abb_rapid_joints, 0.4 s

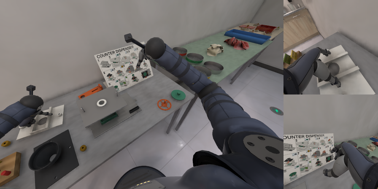R joints 63 39 -43 113 25 -95 82, 627 -205 286, 45 21 -87, 79 -54 29, 43, tips 15 7 124, 15 87 125, 6 44 74, -10 40 66, -22 39 59. L joints 66 51 -77 83 36 -91 135, 621 436 45, 34 2 -94, 7 -100 0, 96, tips 15 12 123, 23 -106 124, 6 -106 125, -10 -40 66, -22 -39 60. Torso joints 596. Base. Head -21 47. Camera 125 -28 567, 64 -24 -73, -35 -94 0
T_ROB_R: MoveAbsJ [62.9,39.2,-43.0,113.5,25.0,-94.8,81.6], vmax, fine, tool0;
T_ROB_R: g_MoveTo 43.0;
T_ROB_R: Set_thumb [15.1,7.2,124.0];
T_ROB_R: Set_index [14.6,86.7,125.4];
T_ROB_R: Set_middle [6.2,43.7,74.1];
T_ROB_R: Set_ring [-10.1,40.3,65.7];
T_ROB_R: Set_little [-21.7,39.4,59.3];
T_ROB_L: MoveAbsJ [66.1,51.0,-77.1,83.0,35.5,-91.3,134.8], vmax, fine, tool0;
T_ROB_L: g_MoveTo 96.0;
T_ROB_L: Set_thumb [15.1,12.3,123.0];
T_ROB_L: Set_index [23.2,-105.6,124.3];
T_ROB_L: Set_middle [6.1,-106.2,125.3];
T_ROB_L: Set_ring [-9.7,-40.2,65.9];
T_ROB_L: Set_little [-21.6,-38.7,59.7];
Set_torso [595.8];
Set_base [0.0,0.0,0.0];
Set_head [-20.8,46.8];

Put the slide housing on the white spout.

T_ROB_R: g_MoveTo 42.9;
T_ROB_R: Set_thumb [14.6,7.1,124.1];
T_ROB_R: Set_index [14.5,86.9,125.3];
T_ROB_R: Set_middle [6.2,43.6,73.4];
T_ROB_R: Set_ring [-10.1,40.3,65.9];
T_ROB_R: Set_little [-21.4,39.4,59.3];
T_ROB_L: MoveAbsJ [66.2,50.3,-78.8,81.5,35.6,-89.7,135.6], vmax, fine, tool0;
T_ROB_L: Set_thumb [15.0,12.0,123.1];
T_ROB_L: Set_index [22.6,-105.6,124.2];
T_ROB_L: Set_ring [-9.8,-40.5,65.7];
T_ROB_L: Set_little [-21.5,-38.6,59.7];
